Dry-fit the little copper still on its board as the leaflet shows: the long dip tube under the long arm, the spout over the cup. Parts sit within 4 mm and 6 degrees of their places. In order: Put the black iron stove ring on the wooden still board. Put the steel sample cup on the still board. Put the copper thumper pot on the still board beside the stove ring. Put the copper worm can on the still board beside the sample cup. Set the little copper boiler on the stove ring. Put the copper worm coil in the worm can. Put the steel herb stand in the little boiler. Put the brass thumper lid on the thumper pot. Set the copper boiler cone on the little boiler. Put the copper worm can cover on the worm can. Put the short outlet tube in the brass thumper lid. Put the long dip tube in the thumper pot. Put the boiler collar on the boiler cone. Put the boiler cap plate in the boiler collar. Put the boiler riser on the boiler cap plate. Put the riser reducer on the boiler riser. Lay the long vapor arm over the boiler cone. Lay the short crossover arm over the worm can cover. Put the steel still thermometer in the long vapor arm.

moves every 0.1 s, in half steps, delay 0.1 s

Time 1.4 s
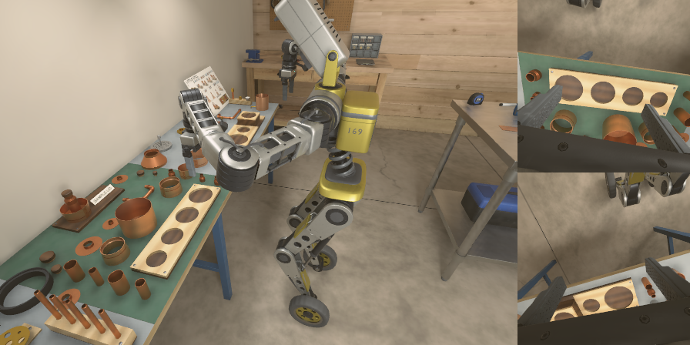C535 R534607564500600500465500406110e596568596 L451619429500600500466500406110e486581368

hold
B501500497
B503500490
B507500480
B510500469
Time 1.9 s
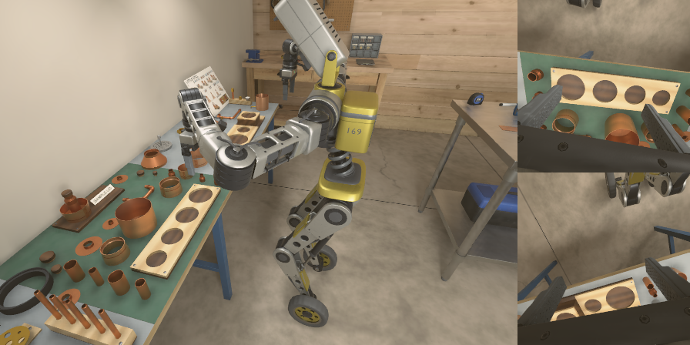C535 R535607565500600500464500407110e598568596 L450619432500600500464500407110e484581369

B513499460
R501500502 L500500503 B516499451
B519499444
B521499437
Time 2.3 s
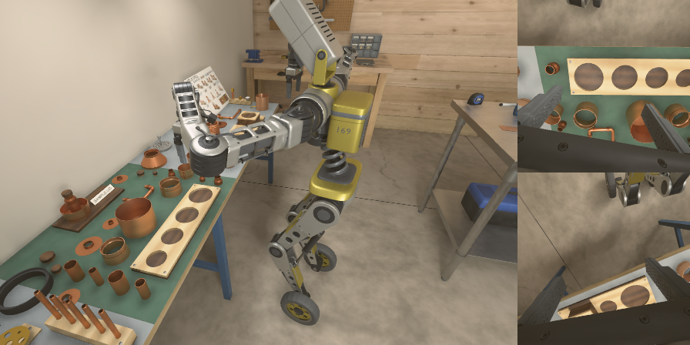C535 R543607571500600500452500413110e607569594 L440619451500600500452500412110e468581382

B522499431
B524499426
R503500500 L501500502 B525498424
B526498422
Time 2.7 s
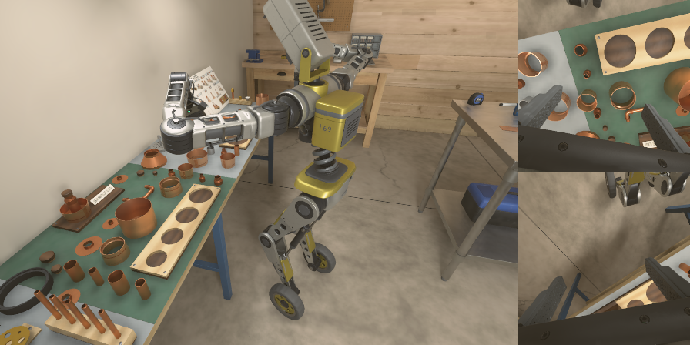C535 R556607579500600500434500425110e623569588 L430619483500600500434500425110e443581410

B526498421
L500500500 B525498422
B524498425
B523498428
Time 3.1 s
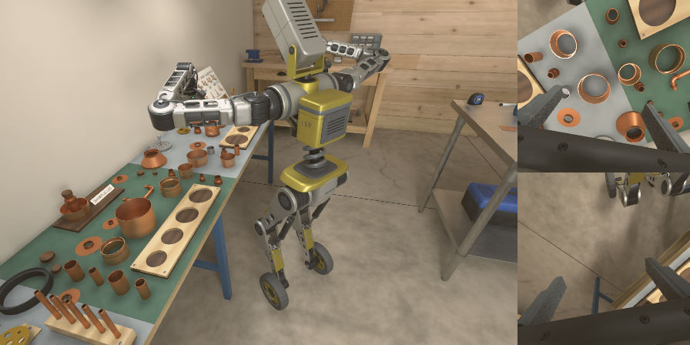C535 R575607584500600500416500445110e644569573 L427619526500600500416500445110e419581457

B522499432
B520499438
R499500498 B518499446
B515499454
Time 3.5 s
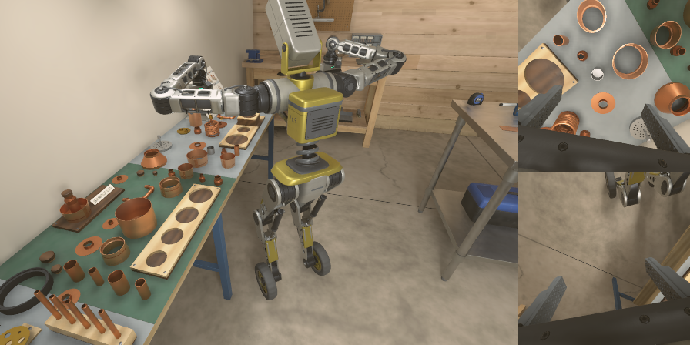C535 R587607585500600500408500461110e652569563 L432619553500600500408500460110e412581483

R500500500 B512500462
L499500498 B509500472
L498500497 B506500482
R498500501 B503500492
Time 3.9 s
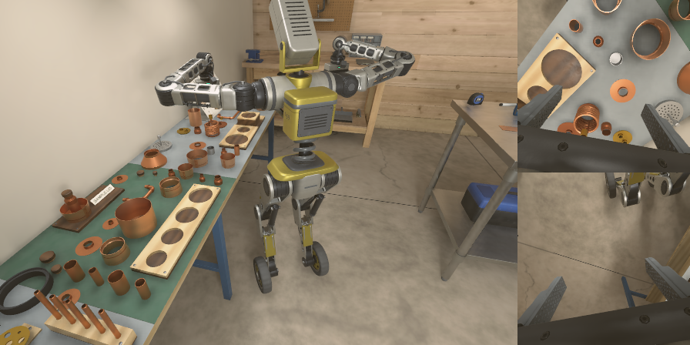C535 R595607585500600500404500471110e658569554 L437619570500600500404500471110e410581505

B498500495
B490500490
L500498497 B480500481
B472501473
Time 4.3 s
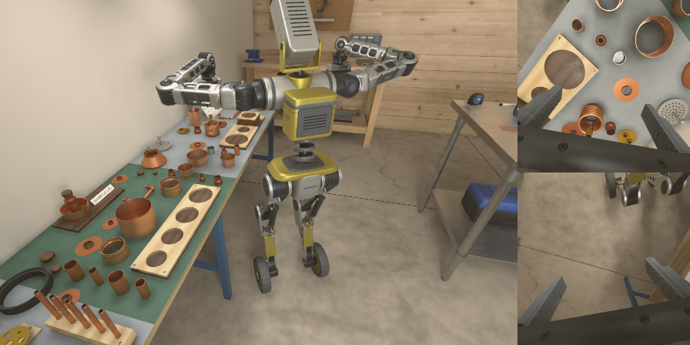C535 R597607581500600500404500473110e659568551 L439619570500600500404500473110e410581506

L502498499 B464501465
B457502457
B450502451
R502500496 L502498499 B445503445
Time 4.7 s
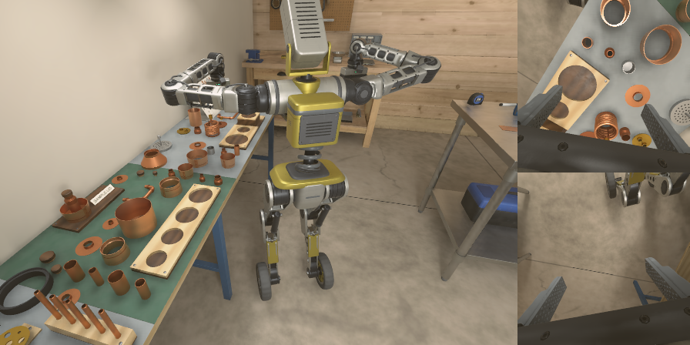C535 R612607553500600500401500487110e670569513 L454619563500600500401500486110e417581504

B440503440
B436504437
B434504434
R499498498 B432504432
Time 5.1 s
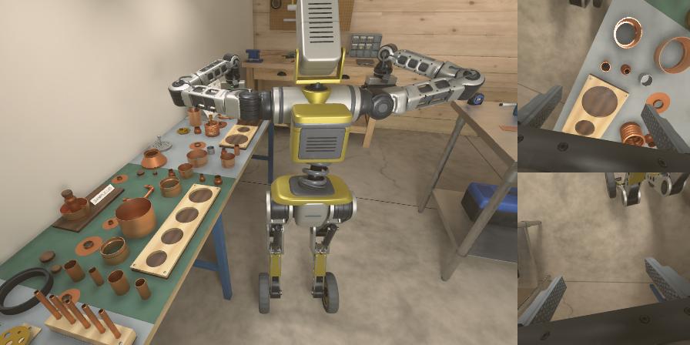C535 R627607510500600500400500506110e676569460 L474619551500600500400500506110e425581500

B431504431
B432505432
B433505434
B436504437
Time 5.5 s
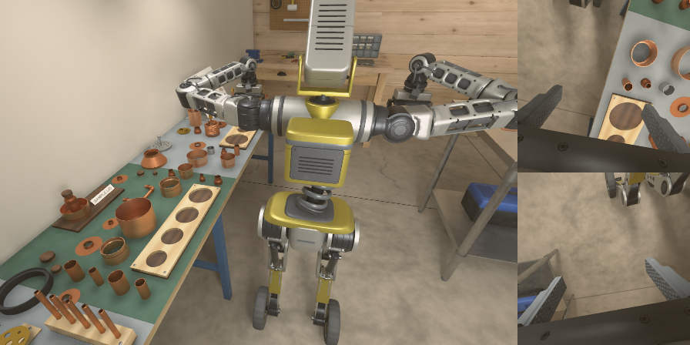C535 R633607462500600500404500527110e670569403 L491619534500600500404500526110e434581495

B440503440
B445503444
B450502450
B456502457
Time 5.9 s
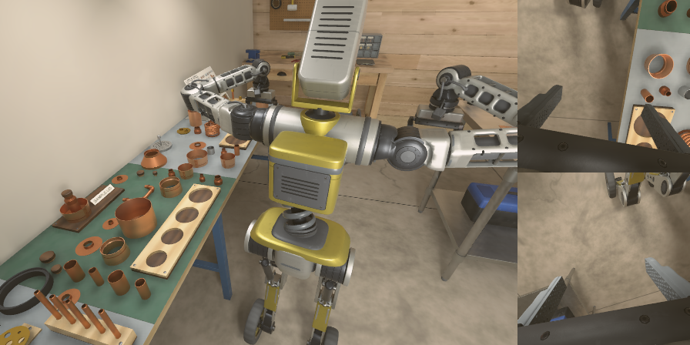C535 R630607422500600500410500543110e656569358 L503619518500600500409500543110e439581489

B463501464
R500500503 B472501471
L498502501 B480500479
B488500488
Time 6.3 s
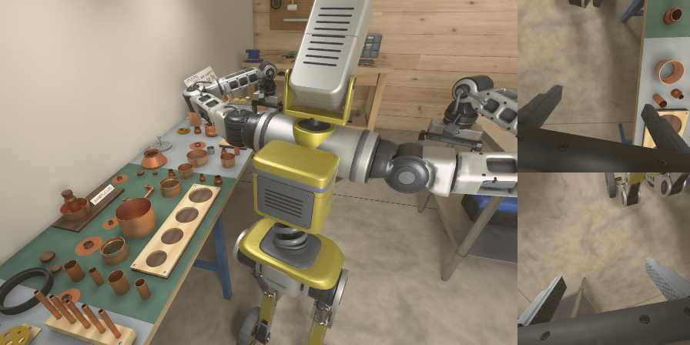C535 R626607403500600500414500550110e648569338 L508618509500600500414500550110e442581486

R500502503 B494500498
B490500510
B476499525
R498498497 L495498497 B461499538
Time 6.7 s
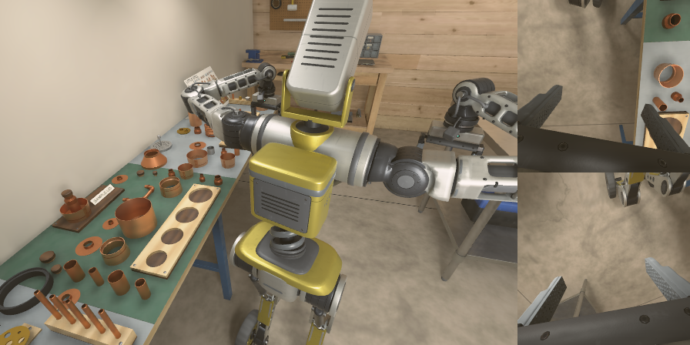C535 R624607401500600500413500550110e645569333 L504619505500600499413500549110e440581482

R496496495 B450498548
B444497554
B443497555
B447498551
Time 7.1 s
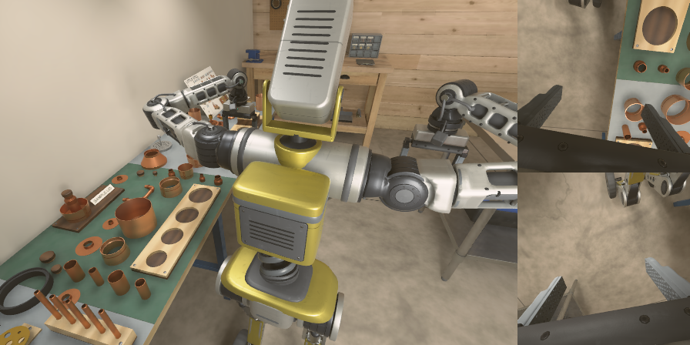C535 R610607395500600500407500536110e641568332 L476619480500600500407500536110e418581451

L500500500 B456498543
B469499532
B484499518
R502502503 L504502505
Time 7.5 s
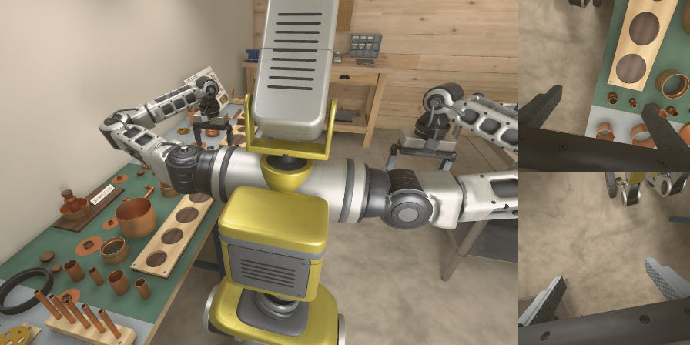C535 R599606389500600500403500524110e638568331 L456618457500600500403500524110e399581416

hold
hold
hold
hold
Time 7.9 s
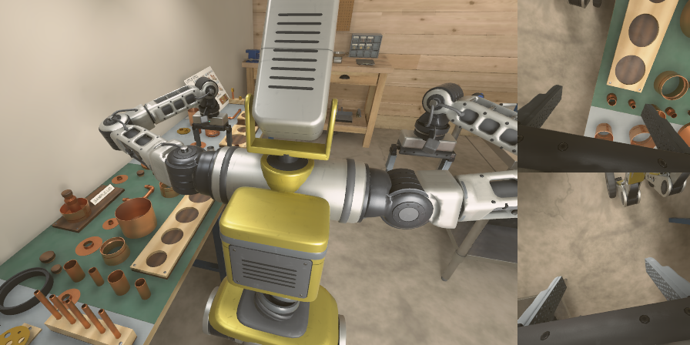C535 R600607389500600500403500525110e638568331 L457619458500600500403500524110e400581417

hold
R500502500 L500502500
R500510500e500510500 L500510500e500510500
R500526500e500526500 L500526500e500526500
R500538500e500538500 L500538500e500538500
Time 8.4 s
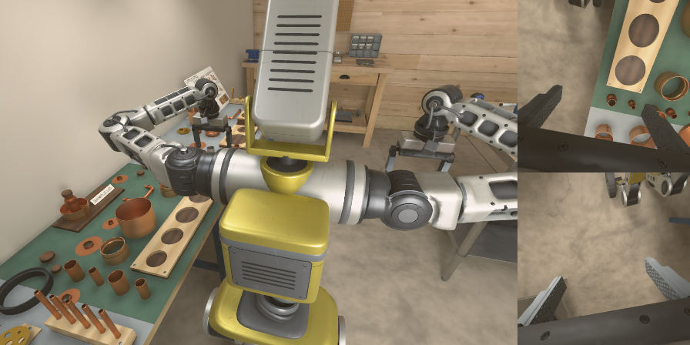C535 R600610389500600500403500525110e638571331 L457622458500600500403500524110e400584417

R500538500e500538500 L500538500e500540500
R500528500e500528500 L500526500e500530500
Re498512501 L500512500
hold
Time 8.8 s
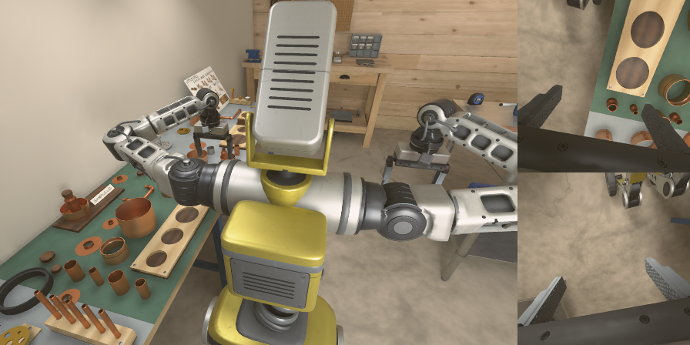C535 R600616389500600500403500525110e638577331 L457628458500600500403500524110e400590417

hold
hold
L500500500
L495502497
L472510481500494500500
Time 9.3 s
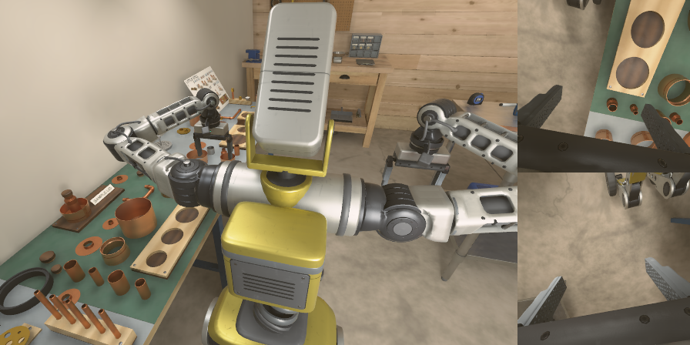C535 R600616389500600500403500525110e638577331 L456628457500600500403500524110e400590416

L448518464500488500500
L430524451500480500500
L418528442500476500500
L413528439500472500500
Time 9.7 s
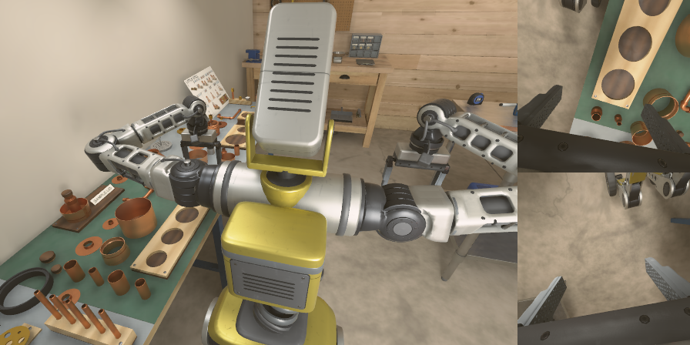C535 R600616389500600500403500525110e638577331 L442633447500600500401500511110e390591399

L412528437500470500496
L413526439500466500500
L414526441498464501496e484498384
L414524441498464501500e496502393
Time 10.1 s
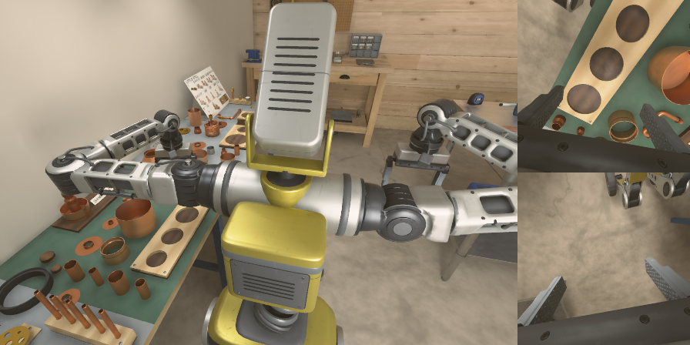C535 R600616389500600500403500525110e638577331 L423639434500600500401500485102e384590373

L415522442500462500495
L418522442500462500500
L421520443498462501496
L422518444498462501500e520502420
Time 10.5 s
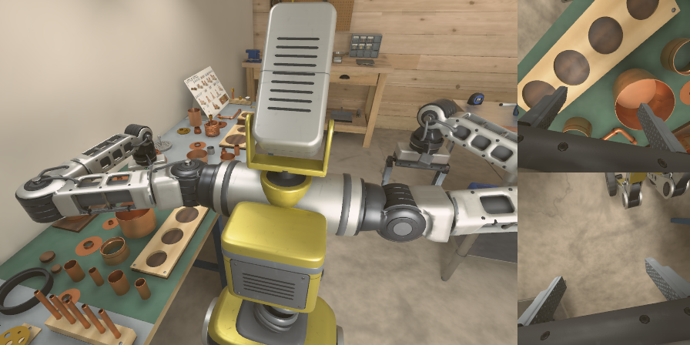C535 R600616389500600500403500525110e638577331 L407643422500600500408500461093e386590356

L422518447500462500496
L424518446500464500500
L424518446500464500496
L425518447500462500500
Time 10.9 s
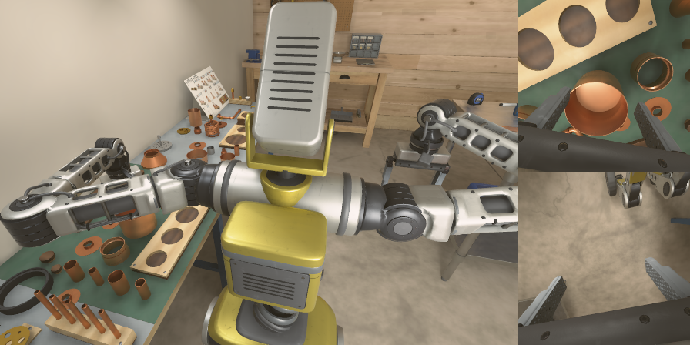C535 R600616389500600500403500525110e638577331 L390647410500600500423500436085e391590340

L425518447498462501496e520504464
L425518445498462501500e519506467
L424518443500462500497e518508471
L424520440500462500500e514506479
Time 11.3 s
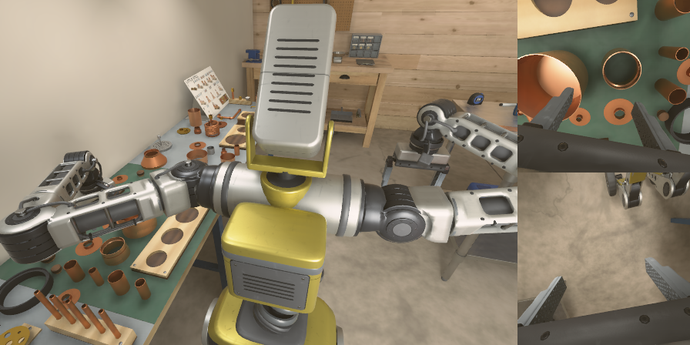C535 R600615389500600500403500524110e638577331 L371651396501600500448500415078e396591329

L423522442500462503500e510508484
L420522438500462503500e507510489
L420524436500464500500e505512496
L419526434500464500500e502512499
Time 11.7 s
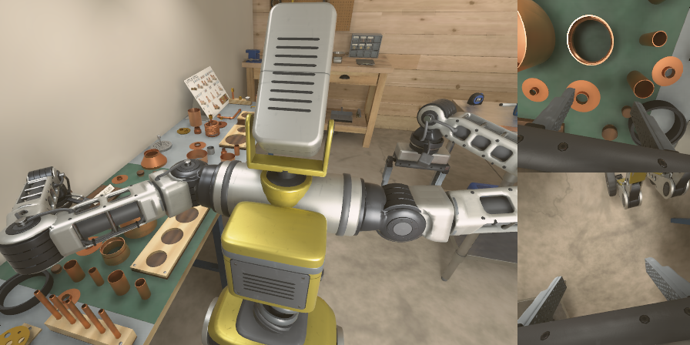C535 R600616389500600500403500525110e638577331 L354657382501600500474500403078e398593327

L419528434498466501497e497512505
L421530433498468501500e490516516
L421530433501470502500e488520520
L423534436501474502500e481522531
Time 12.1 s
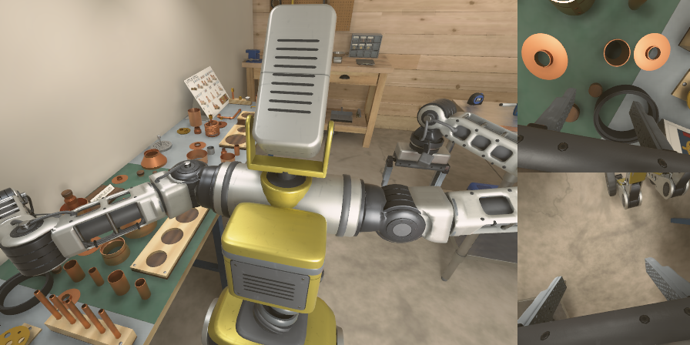C535 R600615389500600500403500525110e638577331 L336663367500600500499500400075e396596330

L433538441498478501500e479528537
L449534459498486501500
L469528474498492501500
L486516488
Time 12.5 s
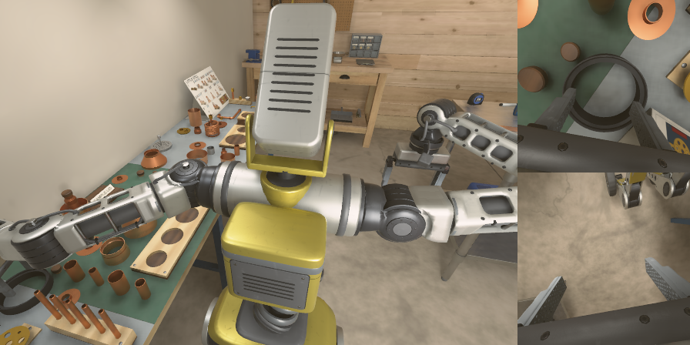C535 R600616389500600500403500525110e638577331 L325670357501600500512500401075e393602337

hold
L498500501
hold
hold
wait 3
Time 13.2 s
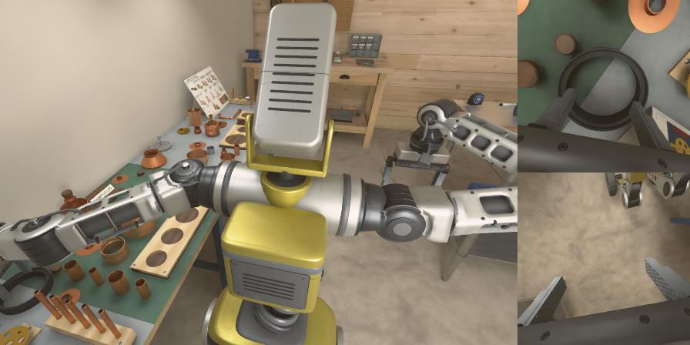C535 R600616389500600500403500525110e638577331 L324671357500600500512500401075e392602338

L500500503
hold
L500500500
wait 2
L500514500
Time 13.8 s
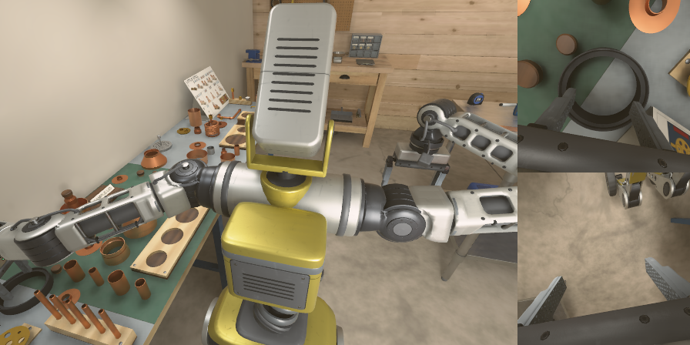C535 R600616389500600500403500525110e638577331 L324671357500600500512500401075e392602338

L500536500
L501544502
L500540500
L500526500501500502500
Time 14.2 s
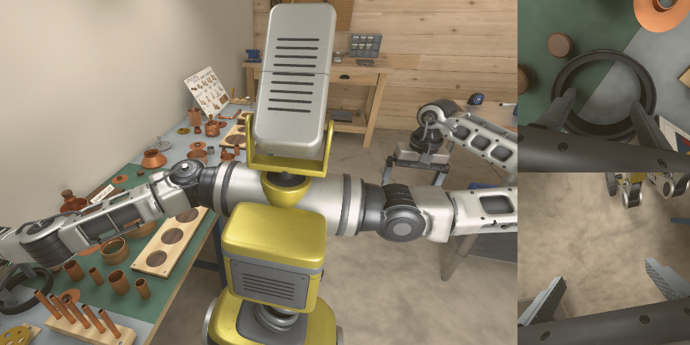C535 R600616389500600500403500525110e638577331 L324678357500600500512500401075e392605339

L501510502501498502520
hold
L499500498500500500500
hold
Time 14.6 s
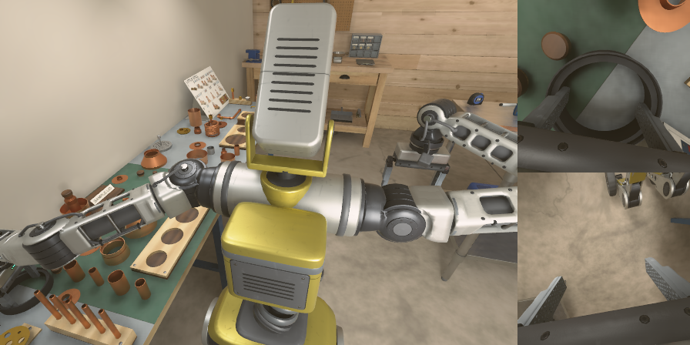C535 R600616389500600500403500525110e638577331 L324681357500600500512500401091e392607340

hold
L502474503
L506446511
L518426529500494500500
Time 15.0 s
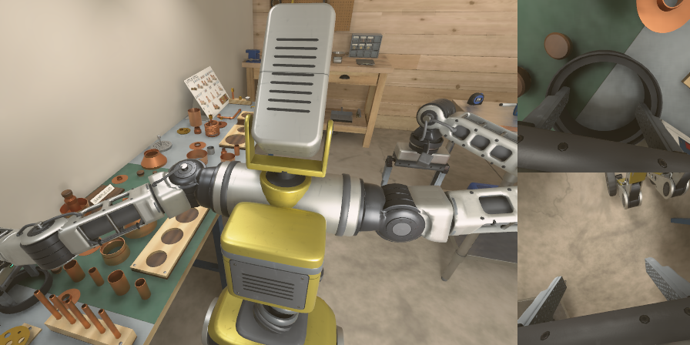C535 R599615389500600500403500524110e638577331 L325676358500600500512500401091e393604338

L529422549500488500500e507462477
L533428563500482500500
L533436571500476500500
L533442573502474499500
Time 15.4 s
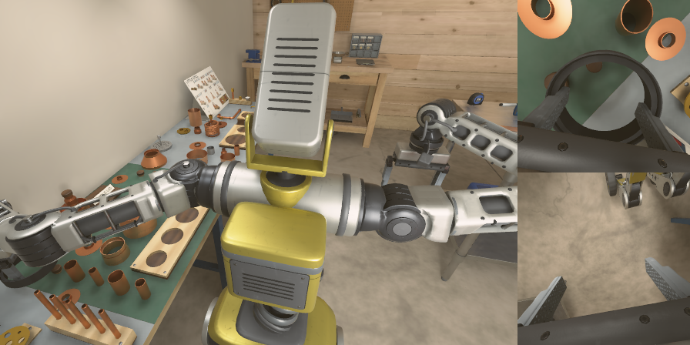C535 R600615389500600500403500525110e638577331 L331662369500600500523500403091e394597334

L532448569502476499500
L525460554500484500500
L517472537500492500500e495494509
L508484519
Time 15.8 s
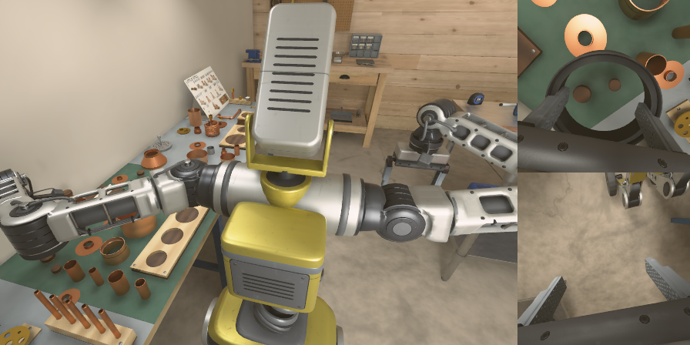C535 R600616389500600500403500525110e638577331 L337653382500600500538500407091e392591336

L502492506
hold
hold
hold
L500496500500498500500
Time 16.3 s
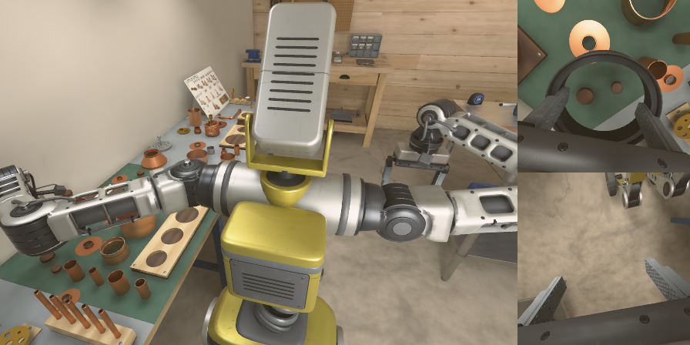C535 R600616389500600500403500525110e638577331 L337652384500600500538500408091e392592337

B501500500
hold
B502500500
L502494499 B503500500
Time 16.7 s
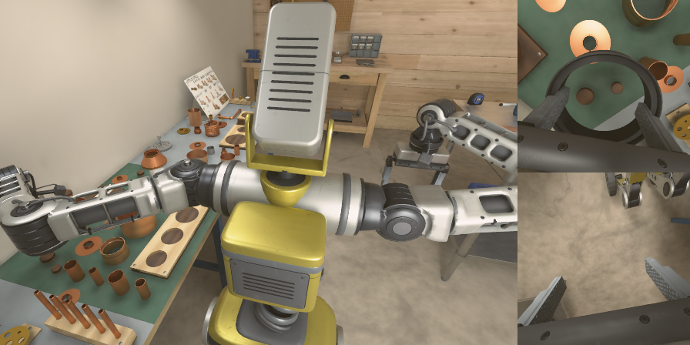C535 R600616390500600500403500525110e638577331 L337652384500600500539500408091e392592337

B504500500
B504500500
B505500500
B505500500
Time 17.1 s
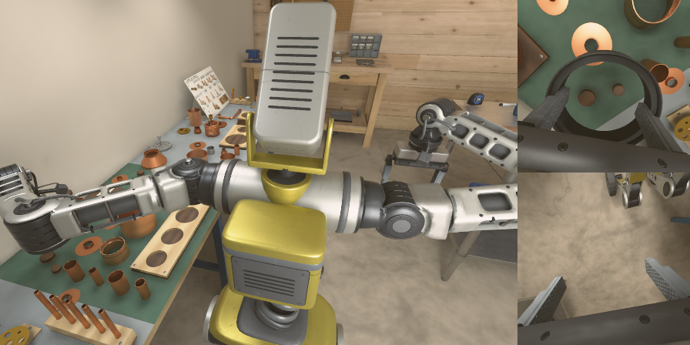C535 R600616391500600500403500525110e639577332 L338652385500600500539500408091e392592339

B506500500
B507500500
B507500500
B508500500
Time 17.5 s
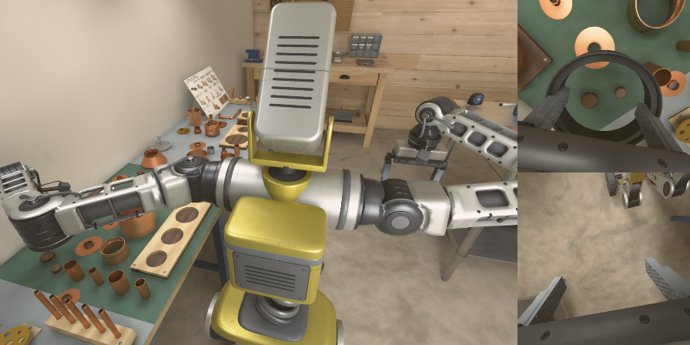C535 R601615394500600500403500525110e640577336 L338652388500600500539500408091e393592342

B508500500
B509500500
B509500501
B510500501
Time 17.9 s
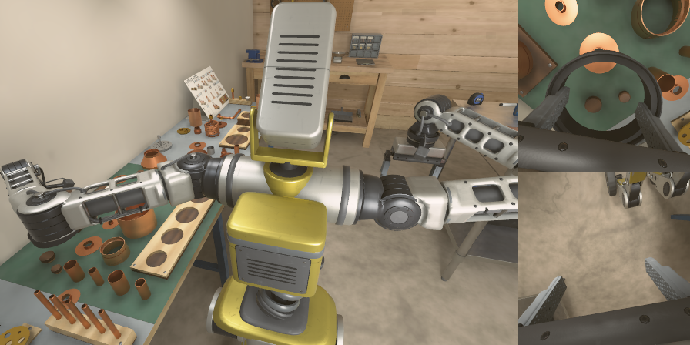C535 R602615398500600500403500524110e641577340 L339652392500600500539500408091e394592346

B510500500
B510500500
B510500500
B510500500
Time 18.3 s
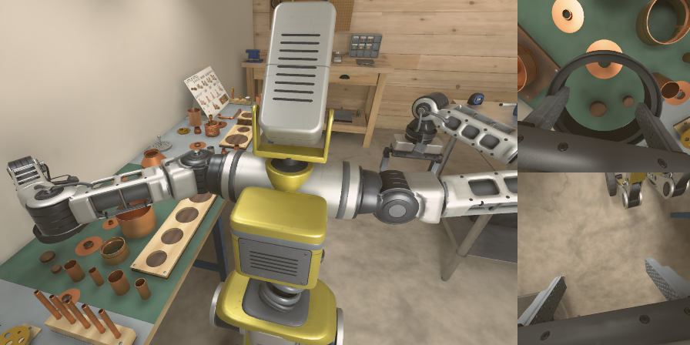C535 R603616402500600500403500524110e642577344 L340652396500600500539500408091e395592350

B511500500
B511500500
B511500500
B511500500
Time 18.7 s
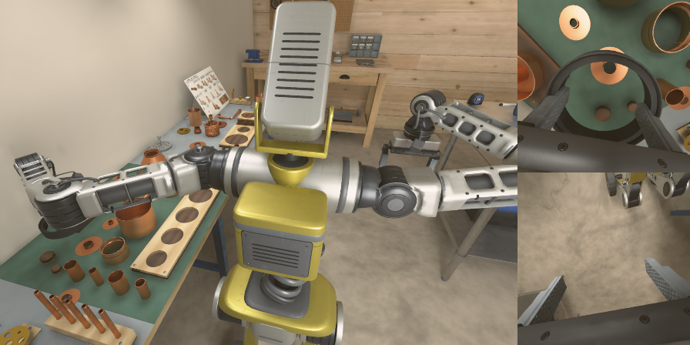C535 R604616407500600500403500524110e643577349 L341652401500600500539500408091e396592355

B511500501
B510500501
B510500500
B510500500
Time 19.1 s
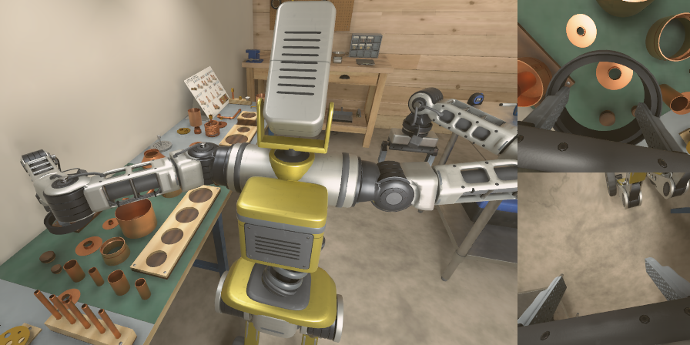C535 R605616411500600500403500524110e644577352 L342652404500600500539500408091e397592358

B510500500
B509500500
B509500500
B508500500
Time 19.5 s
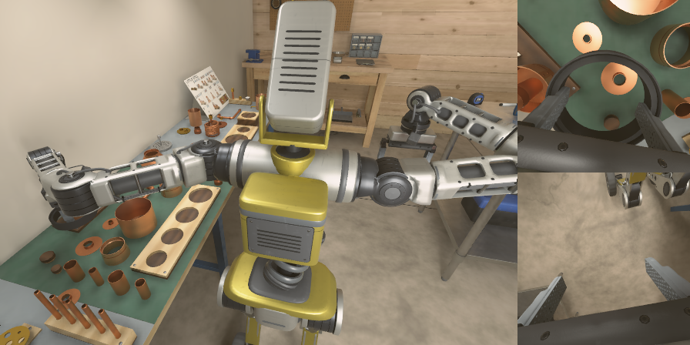C535 R606616415500600500403500524110e645577357 L343652409500600500539500408091e399592363

B508500500
B507500500
B507500500
B506500500
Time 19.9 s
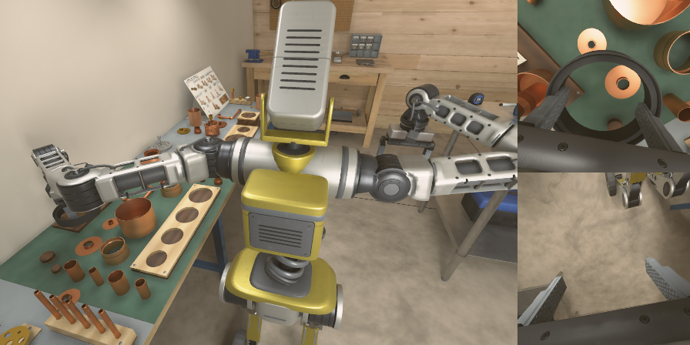C535 R607616418500600500403500524110e646577360 L344652412500600500539500408091e399592365

B506500500
B505500501
B504500501
B503500500
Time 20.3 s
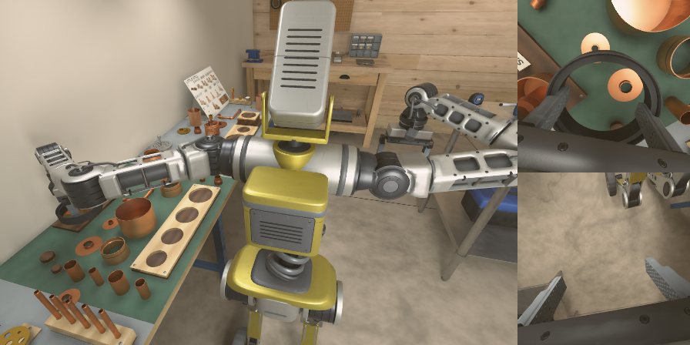C535 R607616421500600500403500524110e646577362 L345652414500600500539500408091e400592368

B503500499
hold
B501500500
hold
